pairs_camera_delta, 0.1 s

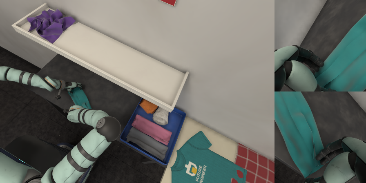R -319 171 932, -29 65 70, 51 -51 69, 39, tips 13 13 104, 18 65 106, 3 65 106. L -430 -9 1032, -5 41 91, -84 48 -26, 49, tips 13 -8 105, 18 -70 105, 3 -70 105. Base. Camera 1776, 12 -45 -89

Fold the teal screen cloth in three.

R: position x=-5 y=+4 z=+0 rotation rx=-0.2 ry=+0.4 rz=+0.9 grip=-1 thumb thumb_x=+0 thumb_y=+0 thumb_z=+0 index index_x=+0 index_y=+0 index_z=+0 middle middle_x=+0 middle_y=+0 middle_z=+0 | L: position x=+0 y=+1 z=+2 rotation rx=+0.1 ry=+0.2 rz=-0.1 grip=+1 thumb thumb_x=+0 thumb_y=+0 thumb_z=-1 index index_x=+0 index_y=+0 index_z=+0 middle middle_x=+0 middle_y=+0 middle_z=+0 | base forward=+0 left=+0 turn_left=+0.0
